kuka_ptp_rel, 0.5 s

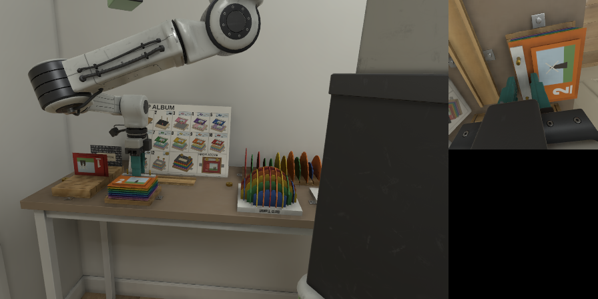R joints -73 70 106 103 -67 -80 90, 712 114 48, 0 0 -100, -83 56 0, 26. Torso joints 488. Base. Camera -215 325 372, 83 -50 -25, -51 -86 4

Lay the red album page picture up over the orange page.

PTP_REL {A1 -0.16, A2 1.11, A3 -1.22, A4 1.34, A5 -1.23, A6 -1.28, A7 -0.46}
GRIP(26.1)
